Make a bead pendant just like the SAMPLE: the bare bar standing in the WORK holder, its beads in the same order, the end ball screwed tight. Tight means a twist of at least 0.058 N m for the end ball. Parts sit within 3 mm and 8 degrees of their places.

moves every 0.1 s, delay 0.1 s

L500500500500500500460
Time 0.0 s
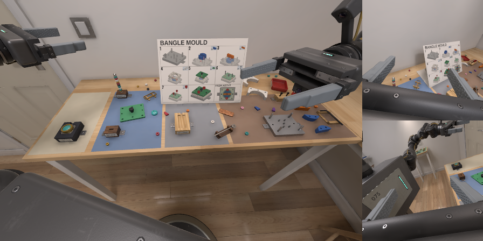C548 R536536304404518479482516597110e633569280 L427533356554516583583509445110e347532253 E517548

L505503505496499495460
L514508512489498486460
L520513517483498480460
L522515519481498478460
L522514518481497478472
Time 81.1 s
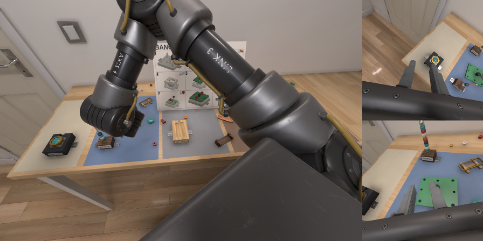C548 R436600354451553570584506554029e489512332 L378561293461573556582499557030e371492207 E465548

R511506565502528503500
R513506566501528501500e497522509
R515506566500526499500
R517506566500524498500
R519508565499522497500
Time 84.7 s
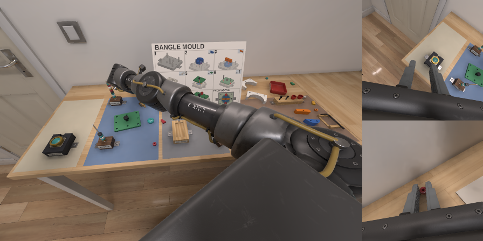C548 R456618433525551582596500472014e483566338 L378561293461573556582499557030e372492207 E465548

R488479483498490499500e525463524
R475483467498485499500e524467519 Le499502500
R465484455498480499500
R464486448498479499500
R465484443498478499500e508467501
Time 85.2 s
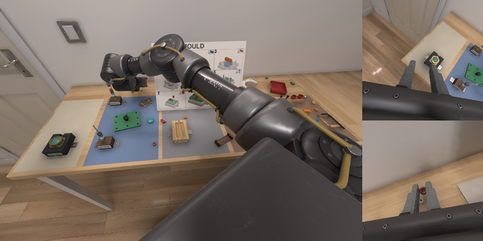C548 R446608419505553585600498496014e495546350 L378561293461573556582499557030e371492207 E465548

R468484440498476500500
R472482439499475500500
R474481437499475500500
R477481437499476500500
R480480436499476500500
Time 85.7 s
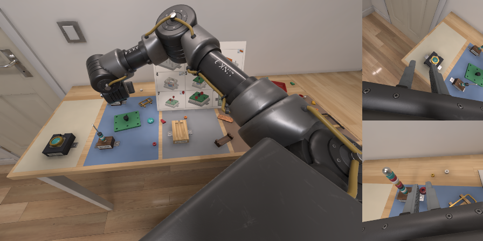C548 R430599388470554578593498537014e500531350 L378561293461573556582499557030e371492207 E465548

R484478434499475501500e509475497
R488479434500475501500e509475496
R492479433500475501500
R496480432500476501500
R500482433500477502500
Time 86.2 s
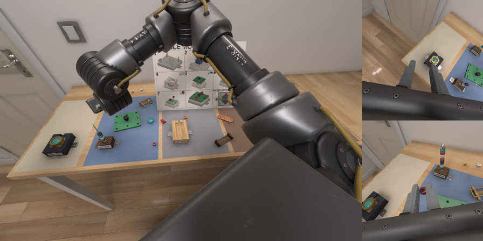C548 R424588354439553558568499573014e505519349 L378561293461573556582499557030e371492207 E465548

R502487437500478502500
R502496449500481501500
R501508467500488501500
R501513483500494500500
hold
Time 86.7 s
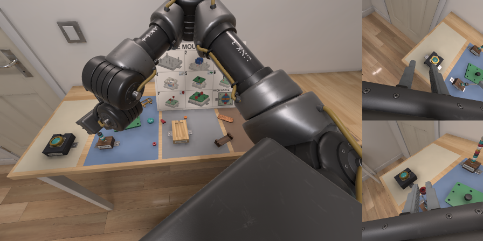C548 R424585329423551538544500590014e506516349 L378561293461573556582499557030e371492207 E465548

R500502499500499500500
hold
R500500500
hold
R499502500
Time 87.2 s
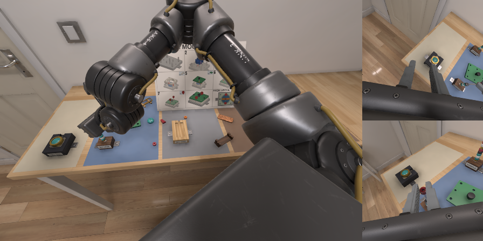C548 R424586328422551537542500591014e506518349 L378561293461573556582499557030e371492207 E465548

R500503500
R501505500e498500499
R501505500
R500505499
R500505500
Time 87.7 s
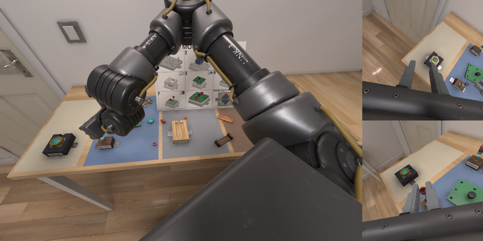C548 R424589328422551536542500591014e505518349 L378561293461573556582499557030e371492207 E465548

hold
hold
hold
R500510500
R500519500
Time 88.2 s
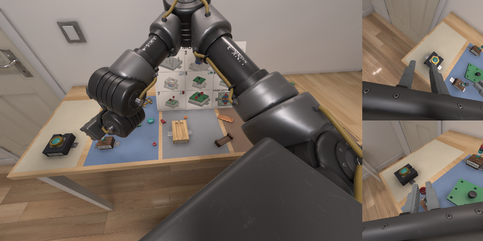C548 R424590328422551537542500591014e505519349 L378561293461573556582499557030e371492207 E465548

R500524500
R500522500
R501516499
R501508500500500500515
R500503499
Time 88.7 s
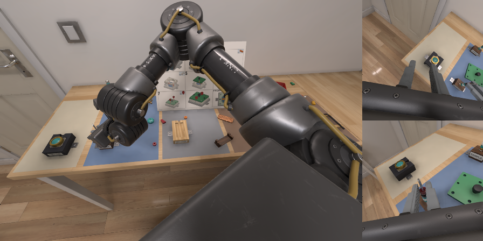C548 R424600328422551536542500591014e503529351 L378561293461573556582499557030e371492207 E465548

hold
R500500500
hold
hold
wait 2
R514494493500501500500
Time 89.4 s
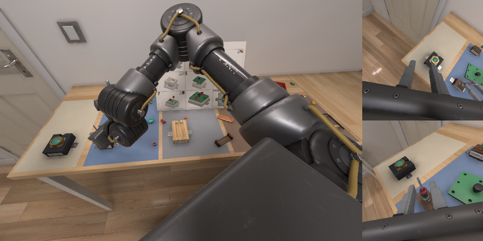C548 R424600328422551536542500591029e503530352 L378561293461573556582499557030e371492207 E465548

R527489492499503499500
R527492513499506498500
R518501543499510497496e532499519
R511508564498512496500
R506510569497512497500
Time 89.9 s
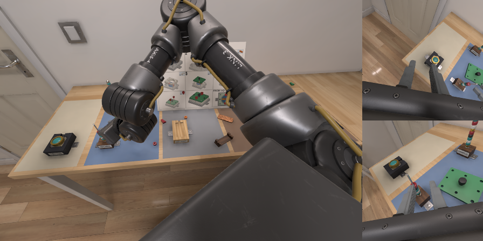C548 R434598334427554542550500587029e506524353 L378561293461573557582499557030e372492208 E465548

R503510568498512498500
R502509565499512498500
R502508566499512498500e525513511
R503509566499511499500e520510508
R503510568499511499500
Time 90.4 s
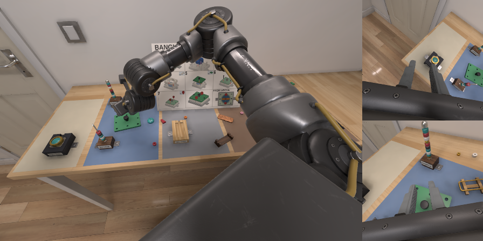C548 R435603368440559554567500574025e525533363 L378561293461573557582499557030e371492207 E465548

R503510568500512500500
R501511566501511500500
R498513560501510501500
R495516547501507501500
R493518531
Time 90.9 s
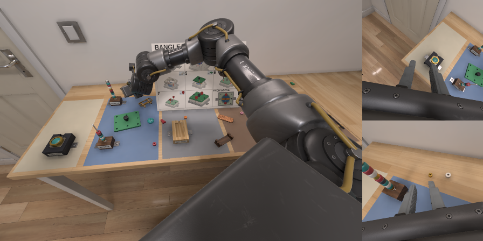C548 R436608399451559564579500561025e528541364 L378561293461573556582499557030e371492207 E465548

R494512515501501500500
R497504505
hold
hold
hold
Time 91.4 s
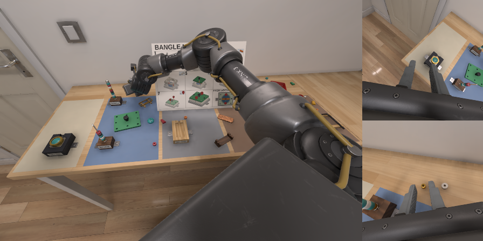C548 R435614411454559567582500557025e525545364 L378561293461573556582499557030e371492207 E465548

hold
hold
R499500499
hold
hold
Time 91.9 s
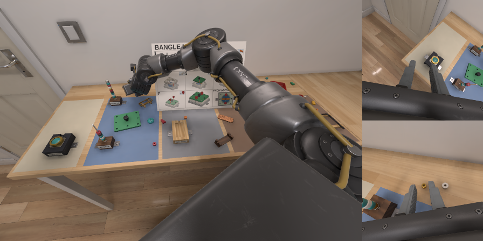C548 R434614411454558567582500557025e525545364 L378561293461573556582499557030e371492207 E465548

hold
R496505505
R493510510
R492513512
R494512510
R495509506
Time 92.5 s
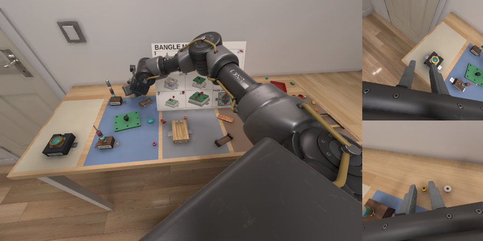C548 R432617414454559567582500557025e522548363 L378561293461573556582499557030e371492207 E465548

R498506503
R500504501
R500502500e497497499
R500501500e498499500
Re498498500
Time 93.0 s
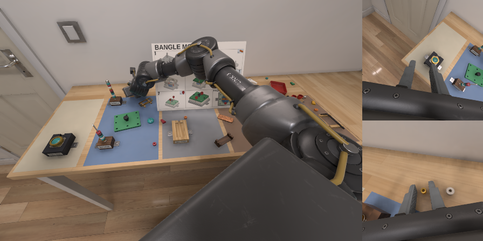C548 R431621416454559567582500557025e520551363 L378561293461573556582499557030e371492207 E465548

hold
R500499500500500500475
hold
hold
hold
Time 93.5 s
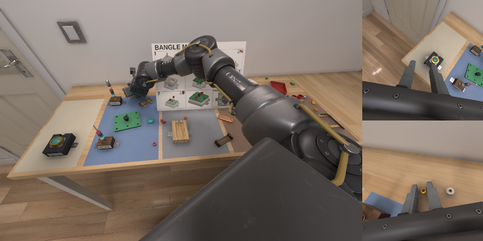C548 R431621416454559567582500557012e519550363 L378561293461573556582499557030e371492207 E465548

hold
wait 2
R500484499499500501500
R499470495499499502500
R497465476499497503500
R495472455499496503500
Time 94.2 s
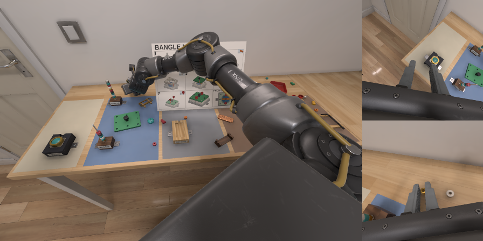C548 R431615415453558566582501558011e521547363 L378561293461573556582499557030e371492207 E465548

R493475443499496503500
R493479440499495503500
R494480439499494502500e495483496
R494480438499492501500e491481494
R494483438499490500500e489482493
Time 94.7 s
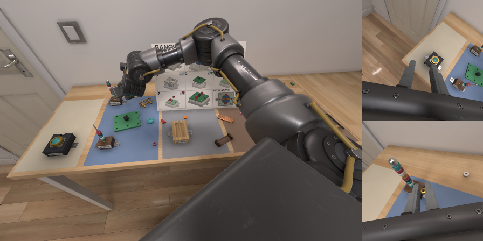C548 R428603391445557561577506563011e523538363 L378561293461573556582499557030e371492207 E465548

R494488437500488500500e489486493
R495490436501486499500e487486492
R496489436501484498500e485484490
R497482439501485497500e485476487
R498475441502487497500
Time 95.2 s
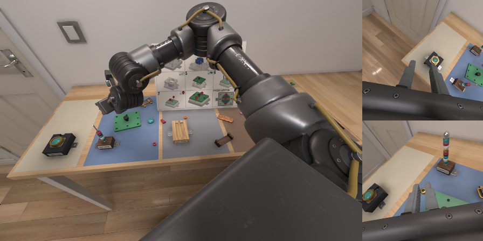C548 R425595356433556547560505580011e517529359 L378561293461573556582499557030e371492207 E465548

R499473445502488497500
R500479451502490497500
R500492465501493498500
R500504479500496499500
R500508491500498499500
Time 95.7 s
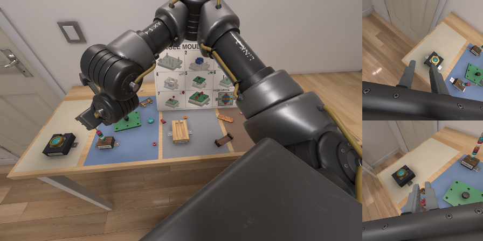C548 R424584331427558536544500590011e509516350 L378561293461573556582499557030e371492208 E465548

hold
hold
hold
hold
hold
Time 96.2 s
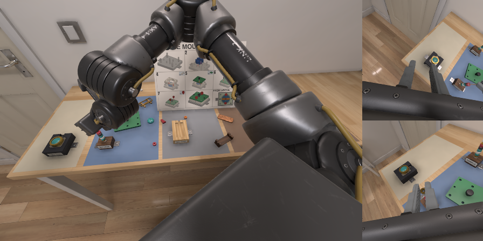C548 R424586328427559535543500590011e507517349 L378561293461573556582499557030e371492207 E465548

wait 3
R500500500
R500502501
R500504501
R501505500
R501505500
R500505500
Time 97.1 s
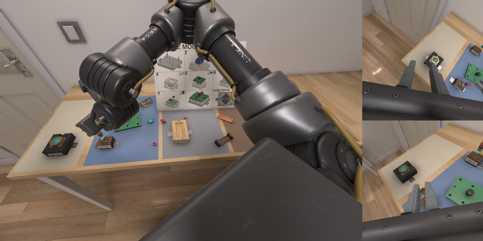C548 R424588328427559535543500590011e506518350 L378561293461573556582499557030e371492207 E465548

R500504500
hold
hold
hold
R500514499
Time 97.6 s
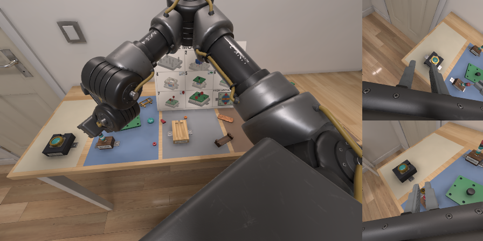C548 R424589328427559535543500590011e506519350 L378561293461573556582499557030e371492207 E465548

R500526499e493520504
R500524500e494518503
R500512501500500500514e498508502
hold
hold
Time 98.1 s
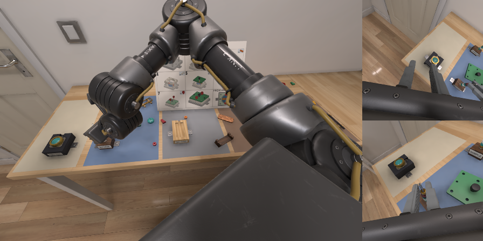C548 R424597328427559535543500590014e504525351 L378561293461573556582499557030e372492207 E465548

hold
R500500500
hold
hold
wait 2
R513495494500501500500
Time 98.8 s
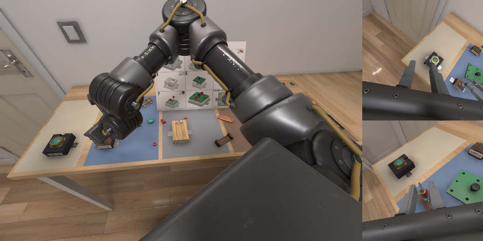C548 R424598328427559535543500590025e504526351 L378561293461573556582499557030e371492207 E465548

R525490492499504499500
R522491509499511498500e492469481
R512496533498518497504e496470482
R501502553498521496500e503485494
R496506562498520496500e508501506
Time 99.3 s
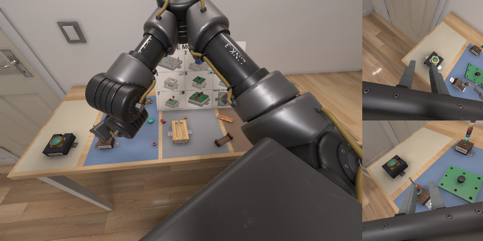C548 R432595333434561543555500584025e502515346 L378561293461573557582499557030e371492208 E465548

R497510565498520497500e506512510
R500510564498521497500
R504510563499521498500
R507511562499521498500
R511512562500521499500
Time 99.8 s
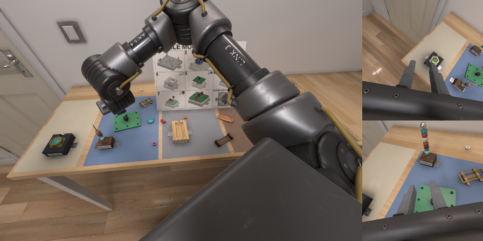C548 R431599361454566560579499561029e504519349 L378561293461573556582500557030e371492207 E465548

R514512562500521499500
R518512561501521500500
R519512559501520501500e496517503
R519514557501519502500
R517516554501516502500
